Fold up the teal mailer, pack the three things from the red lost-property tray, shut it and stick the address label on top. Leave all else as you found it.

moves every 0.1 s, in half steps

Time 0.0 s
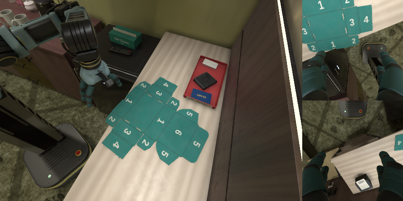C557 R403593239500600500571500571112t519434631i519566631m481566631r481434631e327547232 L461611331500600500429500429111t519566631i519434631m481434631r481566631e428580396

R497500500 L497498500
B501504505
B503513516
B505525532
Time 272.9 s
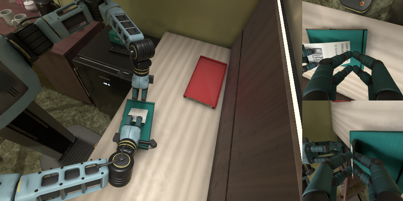C557 R492635312512550586493587450000t519494629i519504630m481504629r481494630e412587249 L495636340496597476514524596000t519505631i519492630m481493630r481506630e450576413

R495538497492500501500 L491508471
R494536498490500500500 L492518470
R497532498490500500500 L491528464
R497522498 L493536468
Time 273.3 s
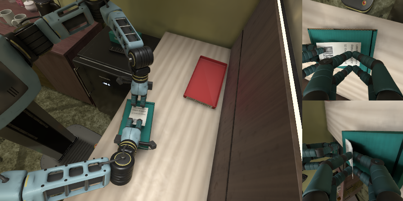C557 R492642312511555583493583445000t519494629i519504630m481504629r481494630e413590251 L494640333496597476513524596000t519505630i519492630m481493630r481506630e452575409

L493538475
L495534487
L495530494
L497526498
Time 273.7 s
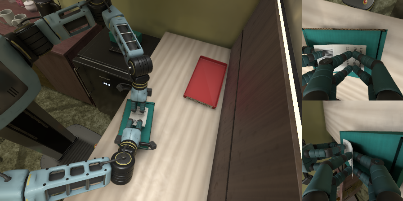C557 R492643312511556582492583445000t519494629i519504630m481504629r481494630e413591252 L494646331496597476513524596000t519505630i519492630m481493630r481506630e454576407

L497524498
L497516498
Lt500489494i500517491m500518490r500484491
Lt500480488i500530480m500531479r500472481
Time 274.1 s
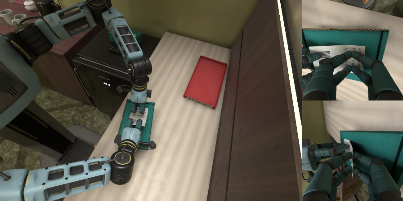C557 R491643312511556582493583445000t519494629i519504630m481504629r481494630e413591252 L494648331497597476513524596000t519504630i519493630m481492630r481504629e455577407

Lt500476484i500535473m500537472r500467474
hold
Lt500477485r500468475
hold
R495498497 Lm500537472
R496498495 Li500535473
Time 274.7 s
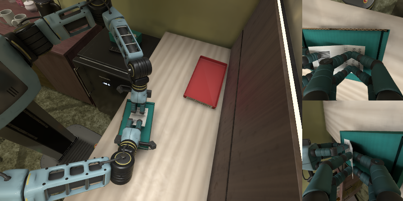C557 R491643312511556582493583445000t519494629i519504630m481504629r481494630e413591252 L494648331497597476513524596000t519503629i519494630m481493630r481502628e455577407

Lt500476485r500467475
Lm500538472
R495498497
Rt500521488r500534473
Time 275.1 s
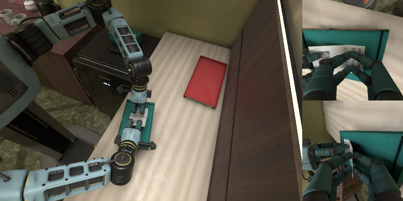C557 R491643312511556582493583445000t519494629i519504630m481504629r481494630e413591252 L494648331497597476513524596000t519503629i519493630m481493631r481502628e455577407

hold
Rt500511495i500481489m500483490r500519489
R497496498t500500499i500501500m500501500r500500501
Rt500498500i500502500m500502500r500498500 L497506500
R496496499t500496500i500504500m500504500r500496500
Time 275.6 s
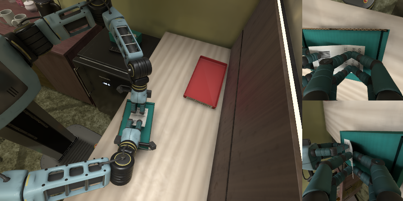C557 R491643311511556582493583445000t519492630i519505630m481506630r481493630e413591252 L494648331497597476513524596000t519503629i519493630m481493631r481502629e455577407

R496496499t500489501i500513500m500512501r500489500
Rt500484501i500521500m500519501r500484501 L497508500
R496496499t500488501i500516500m500520500
R496496499i500509500m500517499
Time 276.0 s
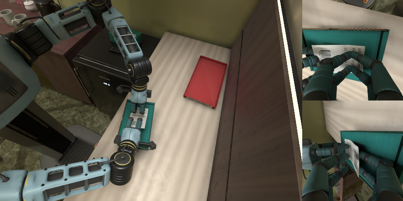C557 R491643312511556582493583445024t519480631i519519631m481519631r481482631e413590252 L494648331497597476513524596000t519503629i519493630m481493631r481502628e455577407

R497496498i500502500m500512499
R496496495t500499500
R496496495m500504500
Rm500502500
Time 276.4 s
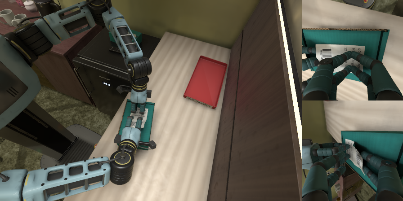C557 R491642312511556582493583445033t519476631i519525631m481531630r481476631e413590252 L494648331497597475513525596000t519503629i519493630m481493631r481502628e455577407

Rm500501500
Rm500499500
Rm500498500
R497498498m500497500
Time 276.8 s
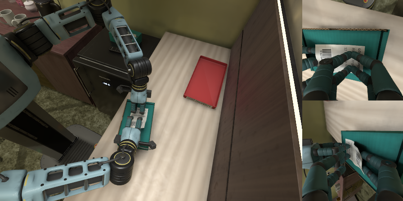C557 R491642312511556582493583445033t519476631i519525631m481530631r481476631e413590252 L494648331498597476513525596000t519503629i519493630m481493631r481502628e455577407

Rm500497500
Rm500496500
hold
Rm500497501
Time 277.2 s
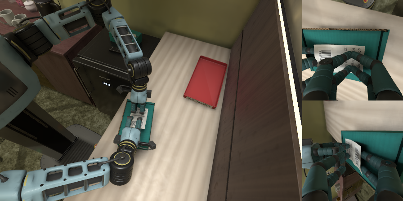C557 R491642312511556582493583445033t519476631i519524631m481526631r481476631e413590252 L494648331498597476513524596000t519503629i519493630m481493631r481502628e455577407

Rm500497501
hold
hold
hold
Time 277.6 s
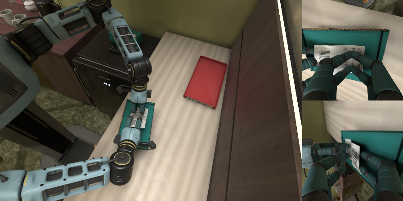C557 R491642312511556582493583445033t519476631i519524631m481523632r481476631e413590252 L494648331498597476513524596000t519503629i519493630m481493631r481502628e455577407

hold
hold
R500500500m500501500
hold
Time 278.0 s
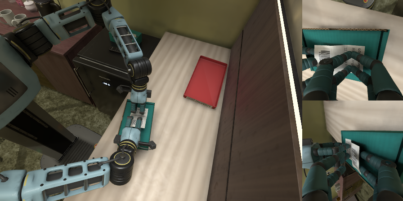C557 R491642312511556582493583445033t519476631i519524631m481523632r481476631e413590252 L494648331498597476513524596000t519503629i519493630m481493631r481502628e455577407

Rm500501499
Rm500501499
hold
hold
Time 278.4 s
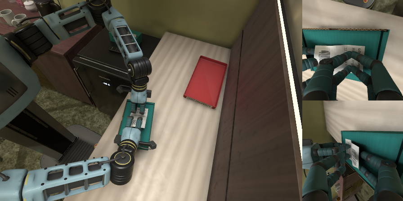C557 R491642312511556582493583445033t519476631i519524631m481524631r481476631e413590252 L494648331498597476513525596000t519503629i519493630m481493631r481502628e455577407

R496500492m500501500
R496500485
R495500479
R495500477
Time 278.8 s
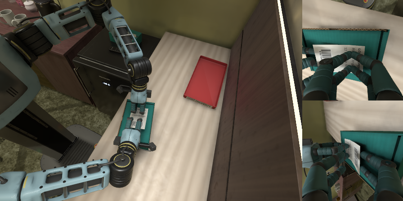C557 R491642310511556582493583445033t519476631i519524631m481525631r481476631e413590251 L494648331498597476513525596000t519503629i519493630m481493631r481502628e455577407

R494500471
R493498465
R490490449
R488482435m500499500
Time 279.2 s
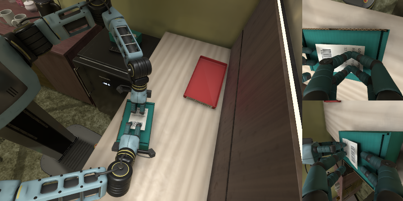C557 R490642304511556582492583445033t519476631i519524631m481525631r481476631e412589246 L494648331498597476513525596000t519503629i519493630m481493631r481502628e455577407

R485474425497500500500
R480468424494500501500
R478460428489500502500
R476456431486498502500
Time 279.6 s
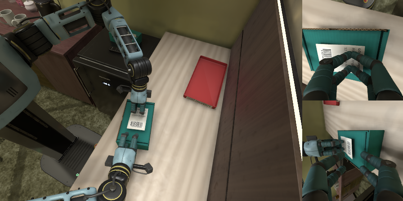C557 R488637291512558580492581442033t519476631i519524631m481524631r481476631e408583237 L494648331498597476513525596000t519503629i519493630m481493631r481502628e454577407

R474450437483498503500
R473446441483500503500
R473448451483500503500
R478454462486500502500e479466478
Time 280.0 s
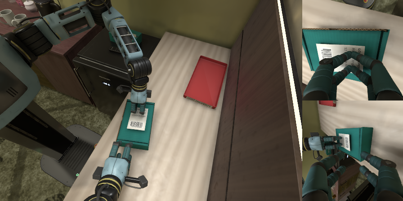C557 R483628280511566574491575434033t519476631i519524631m481524631r481476631e403573231 L494648331498597476513524596000t519503629i519493630m481493631r481502628e454577407

R485470477490498503500
hold
hold
hold
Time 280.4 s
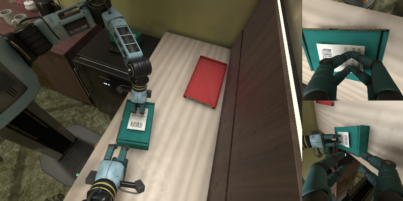C557 R482624277510569571491572431033t519476631i519524631m481524631r481476631e402571229 L494648331498597476513524596000t519503629i519493630m481493631r481502628e455577407

hold
hold
L496488495506500502500t500477485i500535474r500468475
L495470487512500501500t500485491i500526483m500528481r500477485e510476475
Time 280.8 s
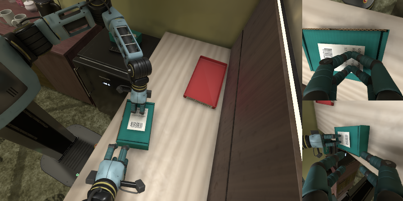C557 R482624277509569571491572431033t519476631i519524631m481524631r481476631e402571229 L494648331497597476513524596000t519503629i519493630m481493631r481502629e455577406

L495464469518500498500t500502499i500506496m500507495r500498497e519464452
L491472454522500496500t500514502i500491501m500491500r500513502
L489486440528500495500t500514501i500489501m500489500r500514501
L489492433528500495500m500490501r500512502
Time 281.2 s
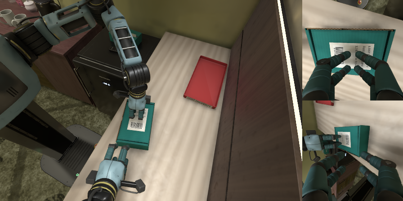C557 R482624277509569571491572431033t519476631i519524631m481524631r481476631e402571229 L493643323499600491513509599012t519515631i519486630m481486631r481513630e459571396

L492498443522500496500
L492504460514500498500
L494514481
L495522494
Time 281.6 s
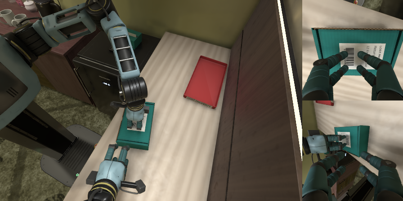C557 R482625277509569572491572431033t519476631i519524631m481524631r481476631e402570229 L492645316500600500513500599019t519518631i519483631m481483631r481517631e462569385

L497528500
L500528500
L498520499
hold
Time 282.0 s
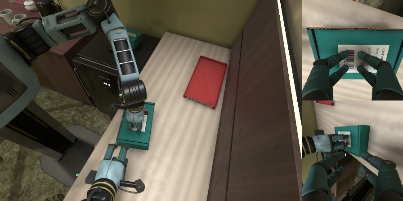C557 R481624278509569571491572431033t519476631i519524631m481524631r481476631e402570229 L492647316501600500513500599019t519518631i519482631m481483631r481518631e462570384

hold
L499508502t500500501
L499490502m500498501r500500501
L499470502
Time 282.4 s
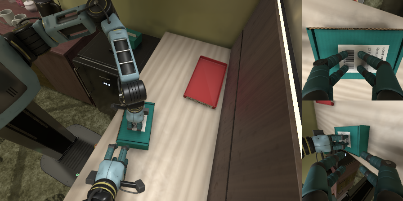C557 R482625277509569572491572431033t519476631i519524631m481524631r481476631e402571229 L492647316501600500513500599019t519518631i519482631m481482631r481518631e462570384

L498456499m500498501
L494452501m500499500
L494466501m500501500
Lm500501500
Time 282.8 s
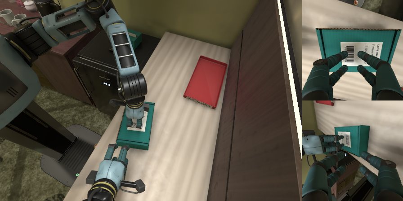C557 R482624277509569571491572431033t519476631i519524631m481524631r481476631e402570229 L492640316500600499513501599019t519518631i519482631m481482631r481518631e461568385

hold
hold
hold
L497484522t500505500i500494500m500495500r500505500
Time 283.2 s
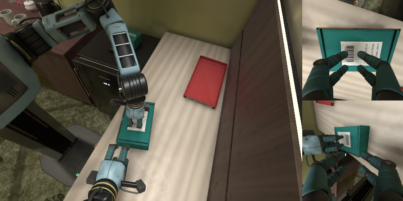C557 R482625277509569572491572431033t519476631i519524631m481524631r481476631e402571229 L492640316500600500513500599019t519518631i519482631m481482631r481518631e461568385

L494466547t500516500i500483500m500484500r500516500
L491450577
L489440598497500500500e462494591
L488436614489500502500i500495500e448508610
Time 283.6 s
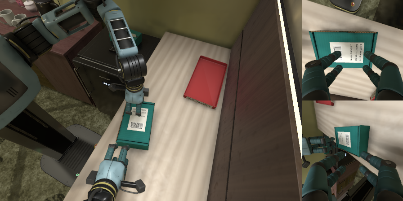C557 R482625277509569572491572431033t519476631i519524631m481524631r481476631e402570229 L491631330500600498514502599050t519533632i519467631m481468632r481533632e457567396

L483438620480500503500
L480446618474500506500
L479454608471500506500
L481466585474500506500
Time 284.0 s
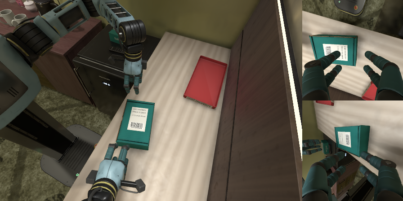C557 R482624278509569572491572431033t519476631i519524631m481524631r481476631e402571229 L489623347498599484513516598051t519534631i519466631m481466631r481534631e445575418

L485476563478500504500
L490486535
hold
hold
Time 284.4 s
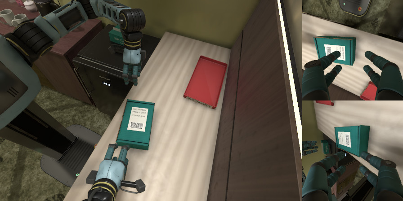C557 R482624278509569571491572431033t519476631i519524631m481524631r481476631e402571229 L487620355497597474513526596051t519534631i519466631m481466631r481534631e438582425

L497498500
hold
hold
hold
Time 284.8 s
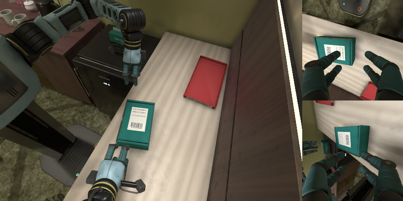C557 R482625278509569571491572431033t519476631i519524631m481524631r481476631e402571229 L487620356497597474513526596051t519534631i519466631m481466631r481534631e438582425

hold
hold
hold
hold
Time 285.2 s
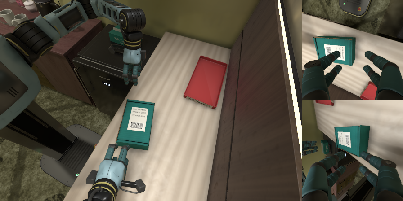C557 R482625278509569571491572431033t519476631i519524631m481524631r481476631e402571229 L487620356497597474513526596051t519534631i519466631m481466631r481534631e438582425

done
